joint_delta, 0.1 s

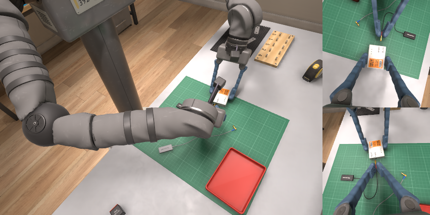R joints 59 23 -71 75 -103 79 -89, 542 31 27, -17 65 -74, 96 27 1, 2. L joints 52 43 -66 102 -128 81 -49, 524 120 22, 10 -42 -90, -97 -23 0, 54. Camera 718 -331 594, -46 37 -81, 74 66 -12

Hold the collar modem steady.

R497494499499496493506498 L497500500501497496503490
